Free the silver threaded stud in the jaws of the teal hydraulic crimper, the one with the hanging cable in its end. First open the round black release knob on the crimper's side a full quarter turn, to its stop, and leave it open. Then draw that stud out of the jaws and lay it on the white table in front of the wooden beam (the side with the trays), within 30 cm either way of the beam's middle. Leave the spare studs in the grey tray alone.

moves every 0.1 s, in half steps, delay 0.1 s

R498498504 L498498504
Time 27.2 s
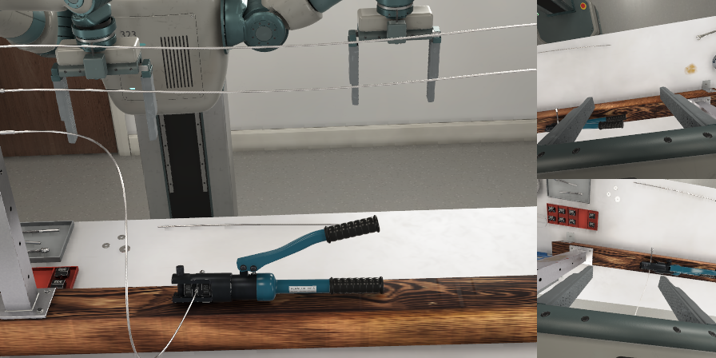C532 R428677568500600500600500497128e356623613 L553684604500600500600500497128e583622684

R498500504
Re502500496 Le501496494
Re500494493 L498500501e503492493
Re497488492 Le505486492
Re496484491 Le507482493
R498500501e495480489 Le509478492
Re494478487 Le511474491
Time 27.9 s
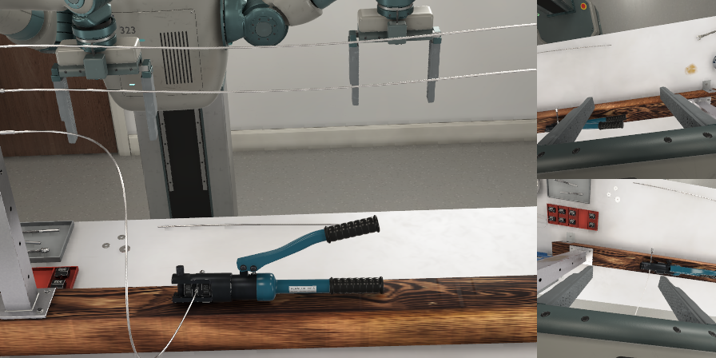C532 R428677568500600500600500497128e355621612 L553685604500600500600500497128e584621683

Re493476485 Le511472491
Re493474485 Le511470491
Re494472487 L498498504e511470491
Re494472487 Le511470491
Re494476487 Le510472489
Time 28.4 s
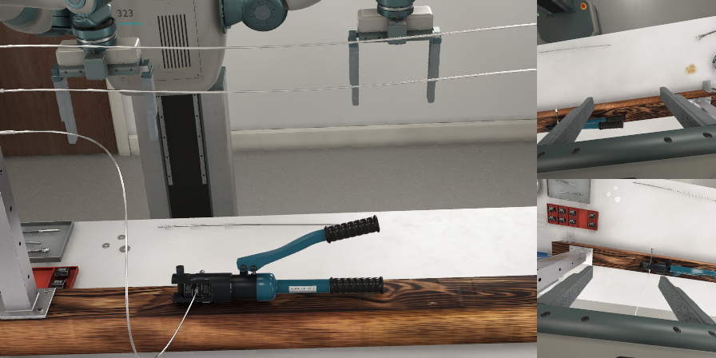C532 R428677568500600500600500497128e353615610 L553685604500600500600500497128e586615683

R497498502e495478489 Le508474490
Re498480489 Le505476490
R498496504e499484491 L497496502e503478491
Re500488493 Le502484492
hold
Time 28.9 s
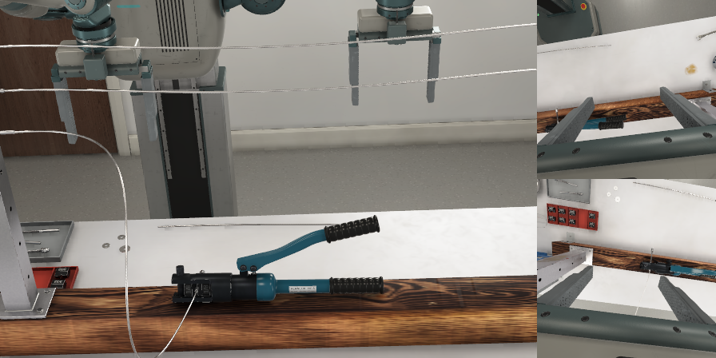C532 R428677568500600500600500497128e352610608 L553685604500600500600500497128e588610681

hold
hold
R500502512497500499460 L507516500492500498460
R502506522497500499460 L518542495482502495460
R509516537496500500460 L530580490470504491460
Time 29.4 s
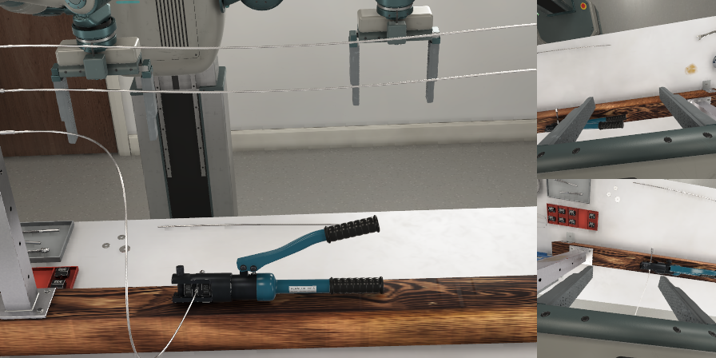C532 R428677568500600500600500497119e352609608 L553685604500600499600500497110e589609681

R516526544493500500460 L537606483462504489460
R525538546491500501460 L529618479457504489464e547642543
R531548544490500499474 L518616472457504489500e530598535
R537558538491500501500 L501614468456506488500
R541568533490500499500 L486618466455506486500
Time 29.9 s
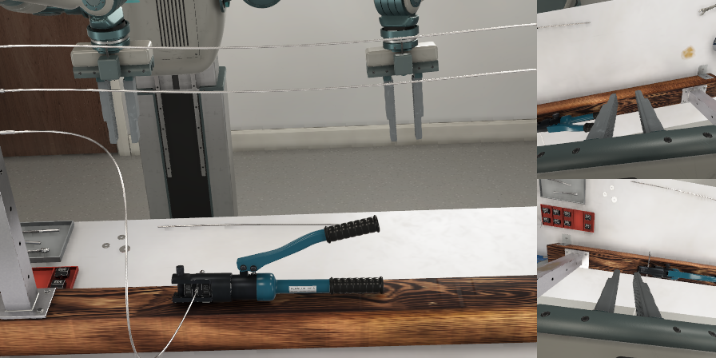C532 R432683576500600495600500497025e352608608 L559706600506597475600493496035e598633690

R543576527490500499500 L463620462454506487500
R549582521490500499500e549526480 L442618459454506487500
R551584512488498500500 L423606454452506488500
R549584506487498499500 L407592455452506488500
R544586502487498499500 L394576457452506488500
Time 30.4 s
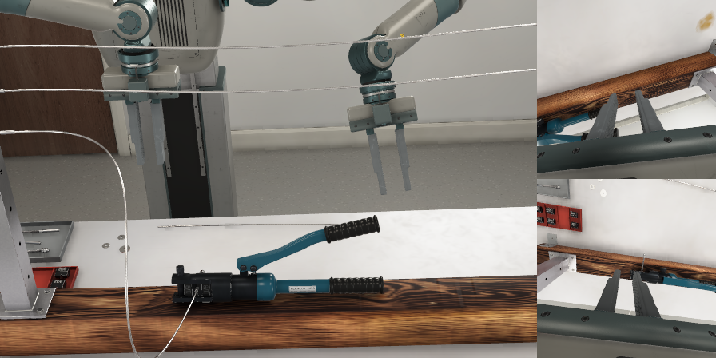C532 R441699581499599488600500497025e360613605 L552730591513583446598482495035e600654688

R541588497487500499500 L380562458454504487500
R539588494487500499500 L372548461454504487500
R537590488488500500500 L367540464454504487500
R536590486488500500500e557550485 L363530469454504487500
R531590482488500500500 L360524471454504487500
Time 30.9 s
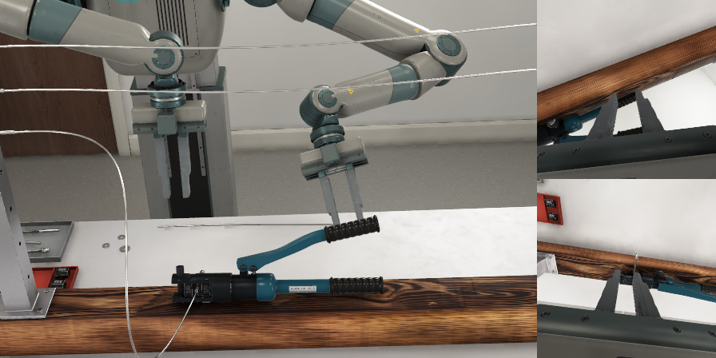C532 R451718580499598479600500497025e371622600 L528744582516560422596472499035e586704685

R528590480487500499500 L358516475455504489500e367654497
R523592476487500499500 L356512476455506489500e367632500
R520588475487500499500 L354506480455506489500e369612499
R515578476488500500500 L352504481456506488500e369598499
R511562481490498499500 L364498485460506490500e381578496
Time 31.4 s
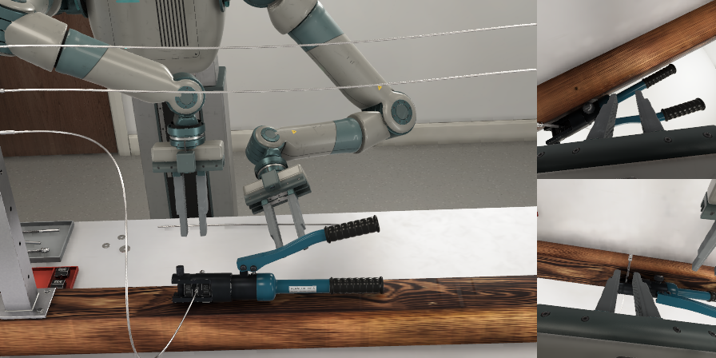C532 R456737575499596471600500497025e381633598 L500749577518531407594465506035e559737684

R505546485493500500500 L386496490467504490500e401558495
R502530492494500499500 L421496496477504494500e434536493
R500514496 L456496498
L481496500494502499500
hold
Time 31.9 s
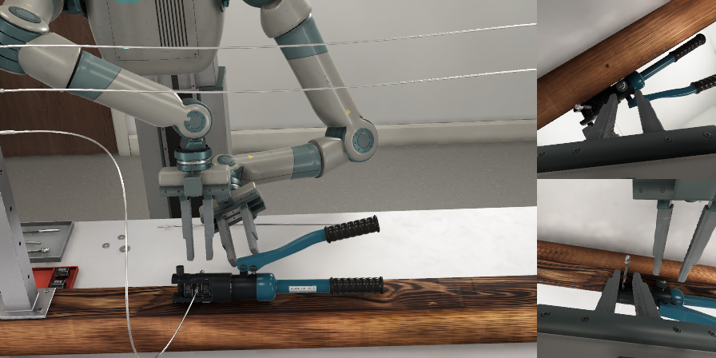C532 R458747572499594467600500497025e386640597 L478749574517510402592462512035e540749684

L499498503
hold
hold
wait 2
R497496502 L498496504
hold
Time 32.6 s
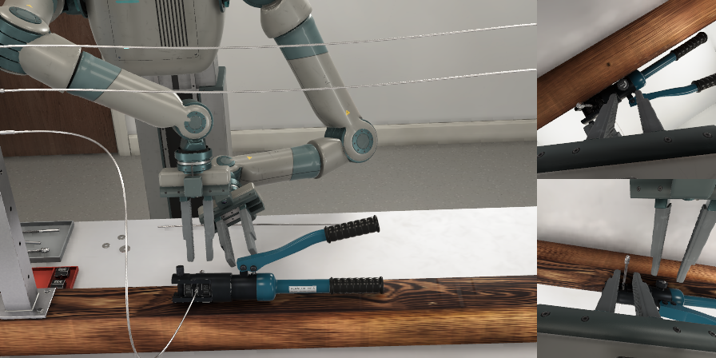C532 R458747572499594466600500497025e385640597 L478749574516509402592462511035e540749684

hold
hold
R497516495500498500500 L499506479
R494536487 L499514458
R495548484 L502516444
R495544484 L502512448
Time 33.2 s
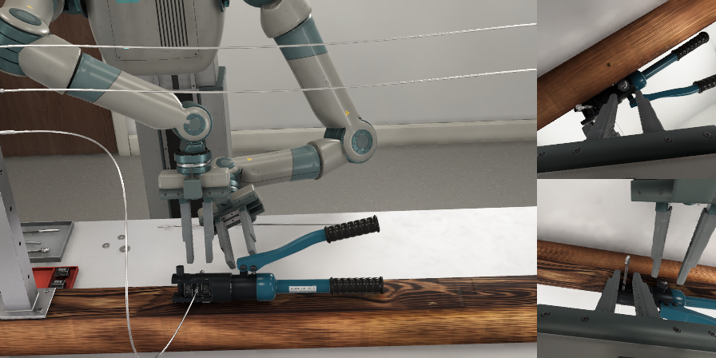C532 R458749571499594466600500498025e385642597 L478750572516509402592462511035e539749682

R498532489 L504506462498500501500
R498522494 L502504477
hold
L500498496
R498500501
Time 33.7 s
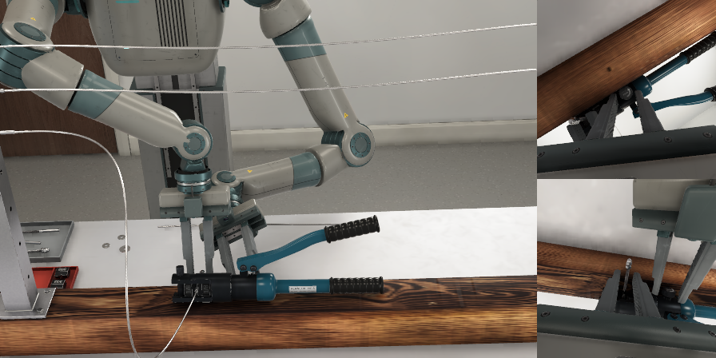C532 R458756568499594466600500498025e386648597 L479752564516509402592462512035e537749678

hold
hold
R499498503500500500476 L499498503499500498465
Le502496492
hold
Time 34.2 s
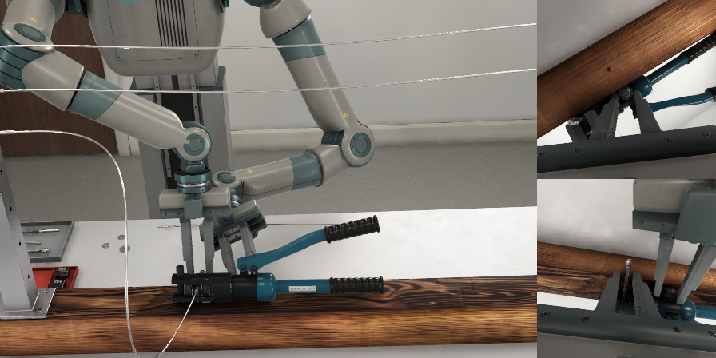C532 R458757568499594466600500498019e386648597 L479752563516509402592462512025e537749678

hold
hold
hold
L499498503503504515500
L499498503502510529500
L501498502502516544500
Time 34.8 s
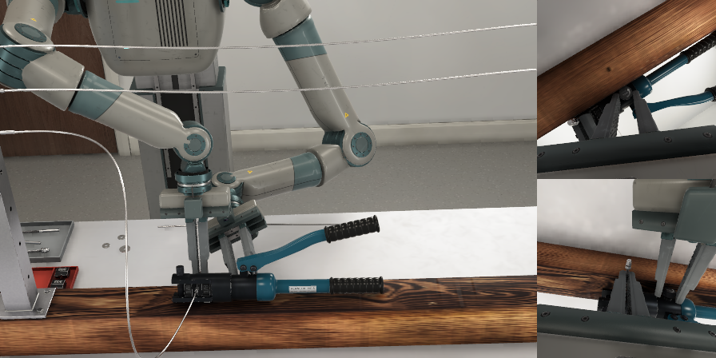C532 R458757568499594466600500498005e386648597 L479752563516508402592463512026e538749677

L502498503500518548500
L502500503500518548500e546478516
L501500502501516547500
L501500502503516548500
L501500502503516548500
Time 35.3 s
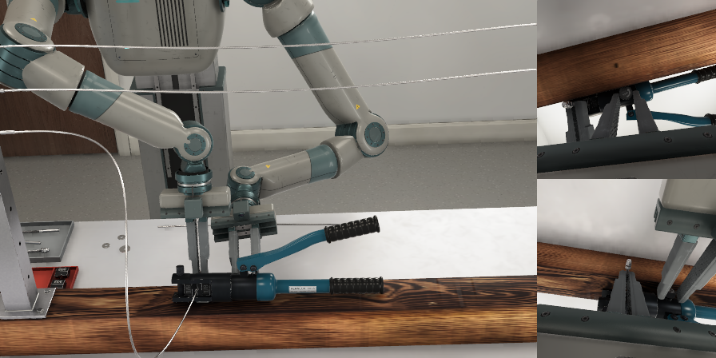C532 R458757568499594466600500498005e386648597 L480752563501511401600494500026e547745681

L501500502503518548500
L501500502503518548500
L501500502503518548500e527484523
L501500502501516547500
L499500503502512532500
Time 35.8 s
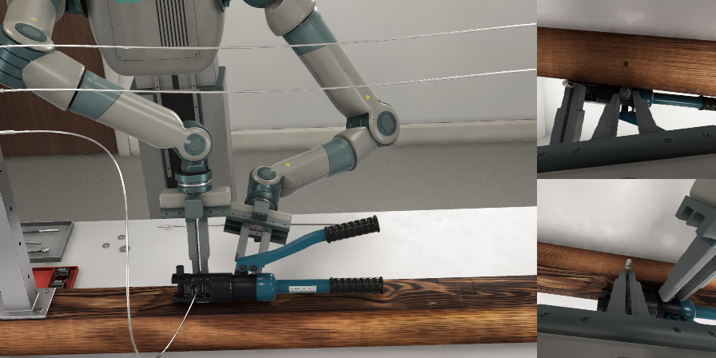C532 R458757568499594467600500498005e386648597 L480752563485510402595528488026e553742686

hold
hold
L497498502501500502510
L497498502501500502506
L497496502
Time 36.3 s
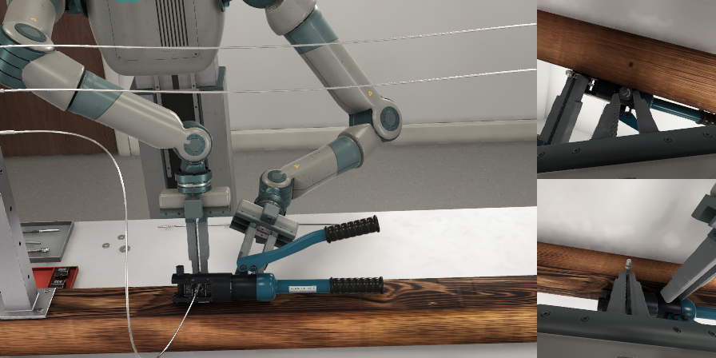C532 R458757568499594467600500498005e386648596 L481752563479508403590541484028e555741689

R498498501
L498496501499500498500
L498498501499494484500
L497498502499490469500
L495498503499484458500e486506466
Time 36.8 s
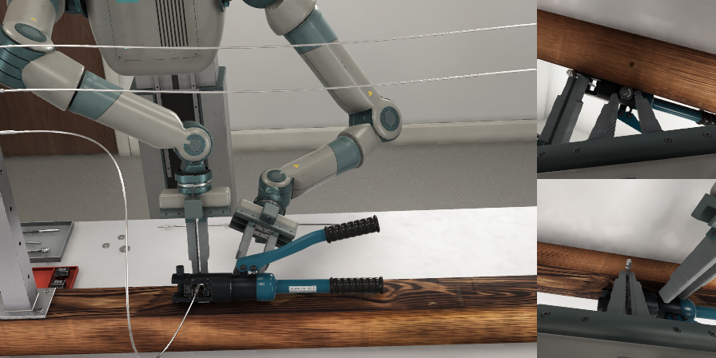C532 R458757568499594467600500498005e386648597 L480752563479509403590540484032e555741689

L495498503499484453500
L494498502497482452500
L496498500497484452500
L496498500499482453500
L497498502500482452500e461518473
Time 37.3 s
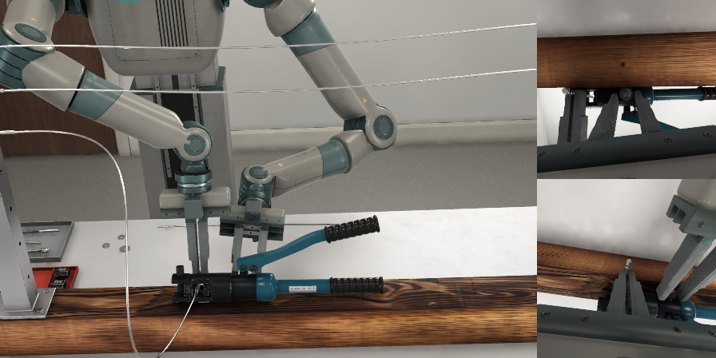C532 R458757568499594467600500498005e386648597 L480752563494512401599509495032e550743683

L495498503500482452500
L495496503499482451500
L494498502499484453500
L494498502498484456500
L496498500498488468500
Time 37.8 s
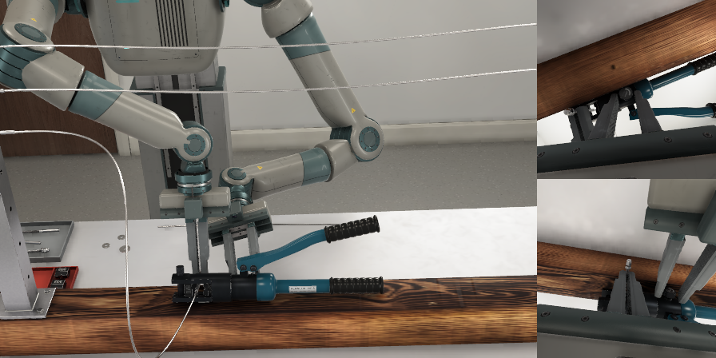C532 R458757568499594467600500498005e386648597 L479752564510511401597475507032e542747679

hold
hold
L499498503502500499468
L499498503500500500500
hold
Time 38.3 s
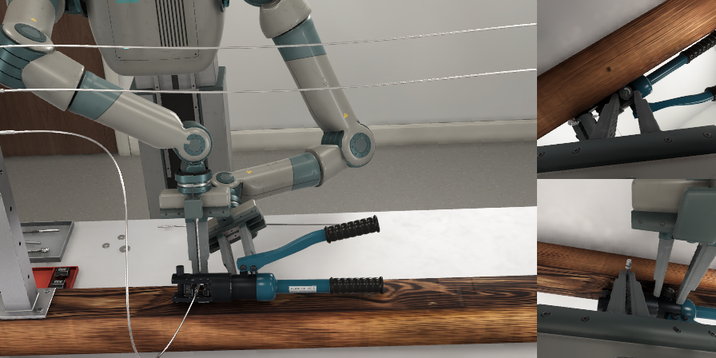C532 R458757568499594467600500498005e386648597 L479752563517508402592462512025e537749677

hold
L499498503501502502500
L499498503500506514500e518490498
L499498503501510528500
L501498502502514539500
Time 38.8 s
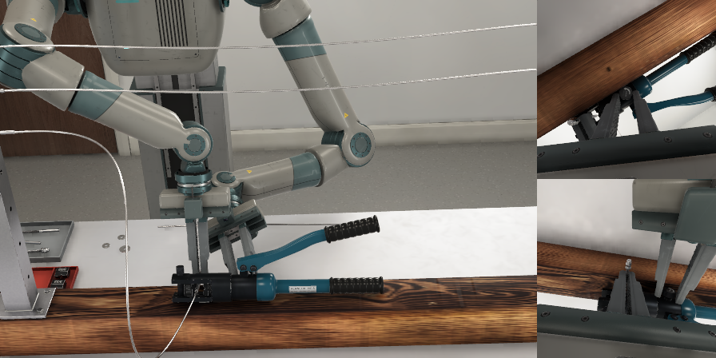C532 R458757568499594467600500498005e386648597 L479752563516509402592463512026e538749678

L501498502501516547500
L502500503501518547500
L501500502501518547500
L501500502501516547500e543478515
L501500502501516547500
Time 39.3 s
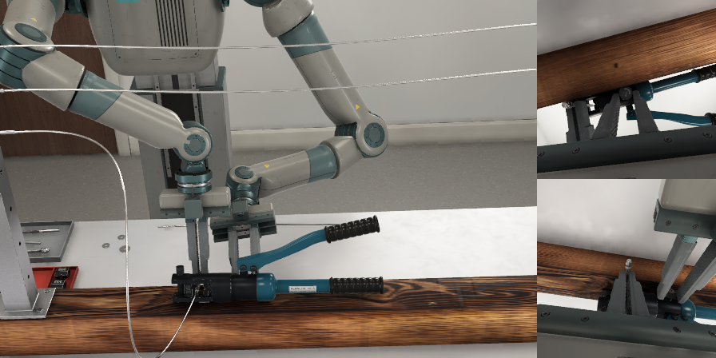C532 R458757568499594467600500498005e386648597 L479752563502512401600493501026e546745681

L501500502501516547500
L501500502503516546500
L501500502502516544500
L499500503501516542500
L499500503501512531500
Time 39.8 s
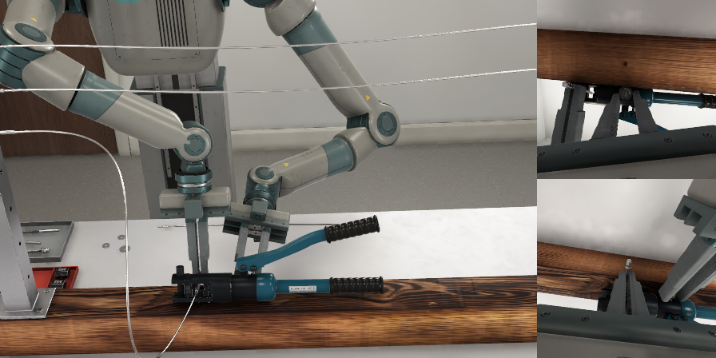C532 R458757568499594467600500498005e386648597 L480752563486511402596525489026e553741685

hold
hold
hold
hold
L498498504499500503510
L498498504499500503509
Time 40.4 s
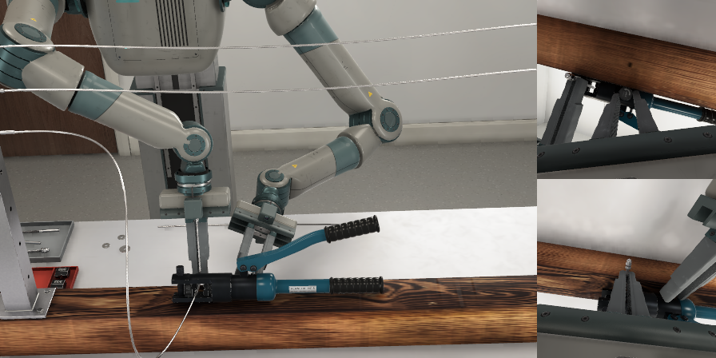C532 R458757568499594467600500498005e386648596 L480753563480509402592537485026e555741688

hold
hold
L500492512e511492498
L506486532
L517476556
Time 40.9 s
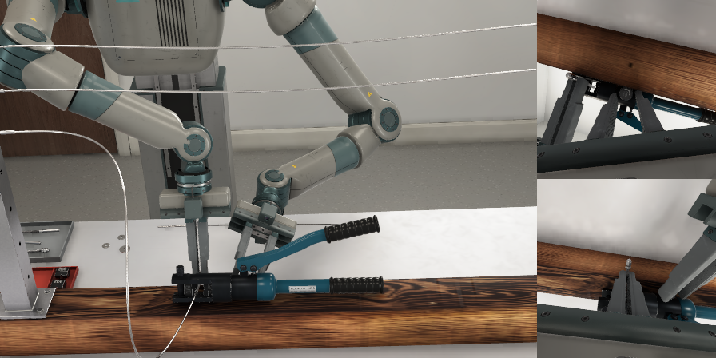C532 R458757568499594467600500498005e386648597 L480753564480509402591538485035e554741689

L532470575
R498500508 L556460580500500500529
R500502519 L583456577e589422564
R504510536 L607452567500500500540e603400560
R505516556 L624454556500500500532e605382556
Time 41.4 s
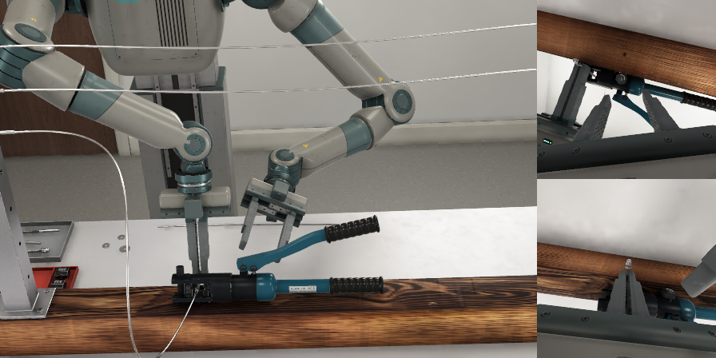C532 R458757569499594467600500498005e386648597 L489747577480509402591538485064e565733699

R505526578 L628454544498500501540e596378553
R505532599 L624458534497500499532e584376546
R502538613 L610464527e568386535
R501540620 L591470520
R501542623e522566505 L564480514
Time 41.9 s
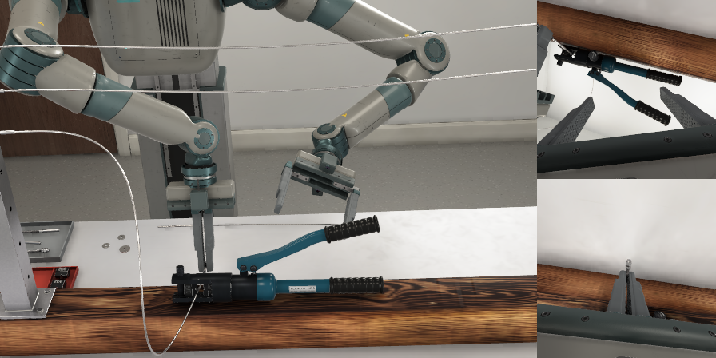C532 R459763585499594466600500498005e390651597 L514738586479509403591538484128e585707710

R501542623e520576506 L536486508500498500500
R499542624500500500500e523584509
R501542623e524598515
R501538616e526594519
R502532599e519588519
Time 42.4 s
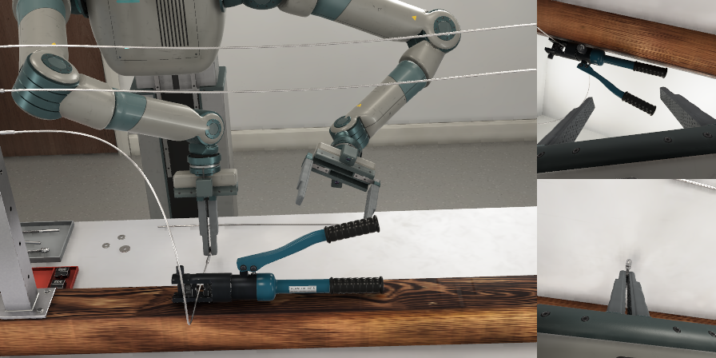C532 R459771610500594466600500499005e395665598 L523736588480509402591538485128e590698711

R500524574e514570517
R500516552e503562515
R499510532e498544511
R499504517
hold
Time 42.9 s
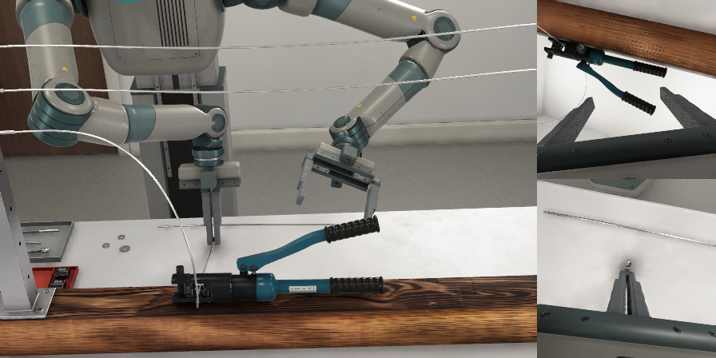C532 R460777625499594466600500499005e397681602 L523736588480509402591538485128e590698711

hold
hold
R498498501500500500520
hold
hold
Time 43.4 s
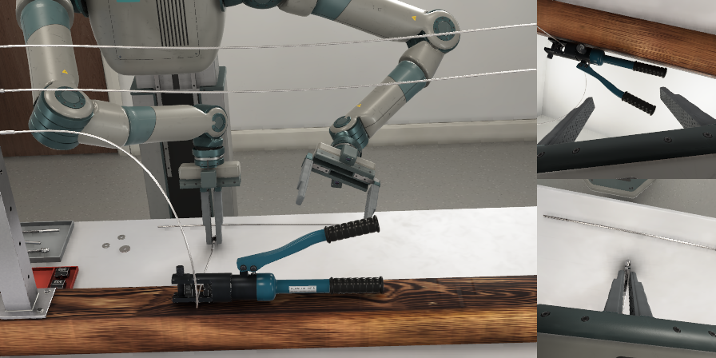C532 R460777626499594466600500499024e397682602 L523736588480509402591538485128e590698711

hold
R498496504500500500536
R499476510
R499450517500500500540
R499414524500500500540
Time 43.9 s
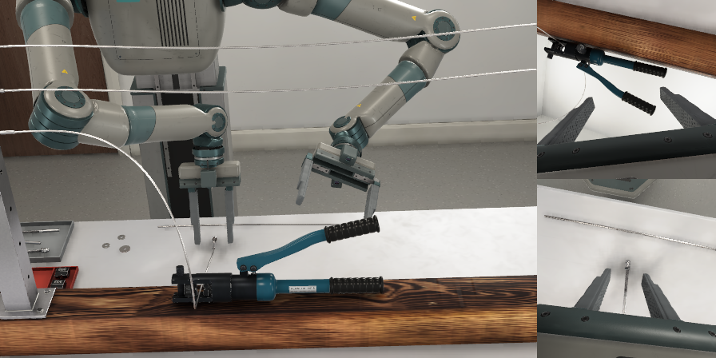C532 R460776626499594466600500499061e397681602 L523736588480509402591538485128e590698711

R499394524500500500537
R500388522
R498402516
R497434509
hold
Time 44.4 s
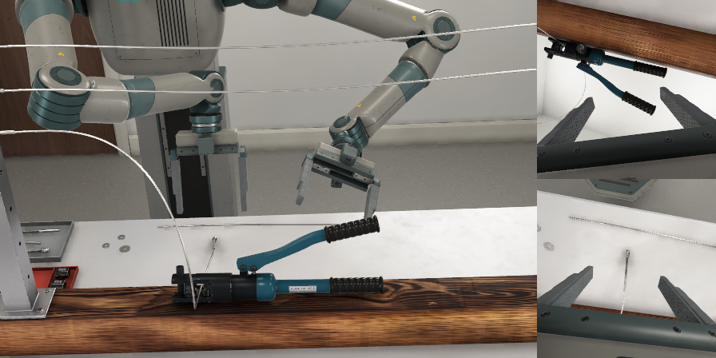C532 R460757630500594466600500499128e398670600 L523736588480509402591538485128e590698711

hold
R498496501
hold
hold
hold
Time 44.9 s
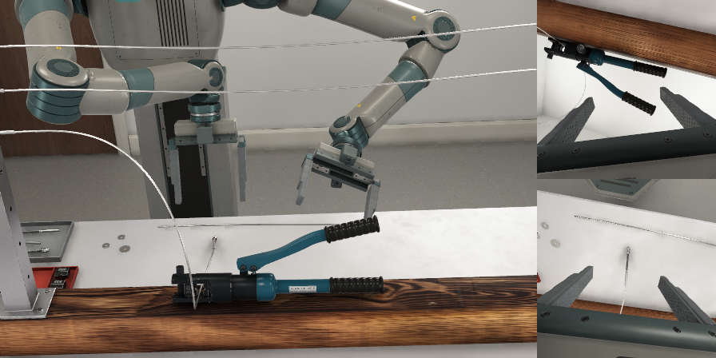C532 R460753630499594466600500499128e399667600 L523736588480509402591538485128e590698711

hold
hold
hold
hold
hold
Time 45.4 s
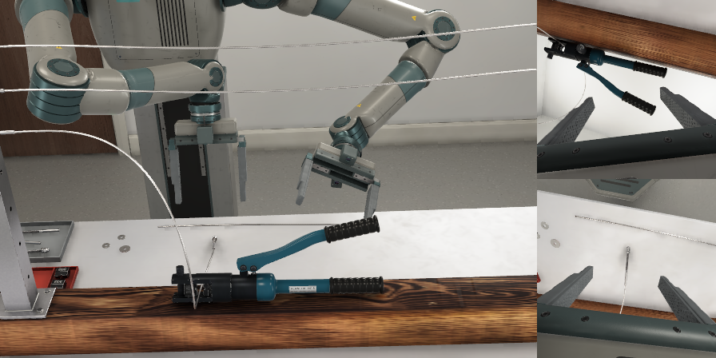C532 R460753630499594466600500499128e399667600 L523736588480509402591538485128e590698711

done
